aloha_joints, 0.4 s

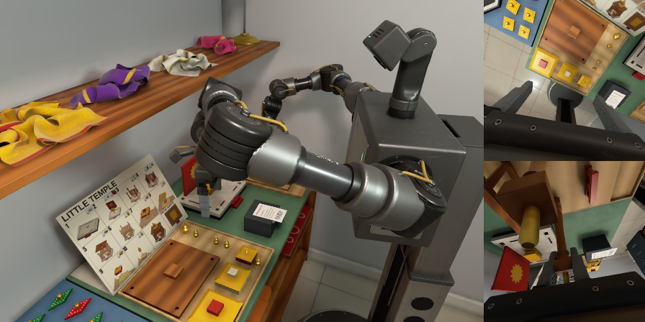R joints 90 78 -103 94 -57 29 -145, 456 -468 177, 14 56 -82, -97 25 0, 23. L joints 117 21 -101 102 -84 24 171, 506 148 354, 0 0 -100, 0 -100 0, 110. Torso joints 780. Base. Camera 295 819 884, 16 -84 -51, -98 -19 0
[2.039, 0.360, -1.760, 1.784, -1.460, 0.423, 2.976, 1.00, 1.565, 1.366, -1.805, 1.644, -0.997, 0.502, -2.531, 0.21, 0.780, 0.000, 0.000, 0.000]

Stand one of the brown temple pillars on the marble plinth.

[2.038, 0.360, -1.762, 1.780, -1.459, 0.423, 2.972, 1.00, 1.605, 1.280, -1.744, 1.672, -1.036, 0.475, -2.406, 0.00, 0.780, 0.000, 0.000, 0.000]
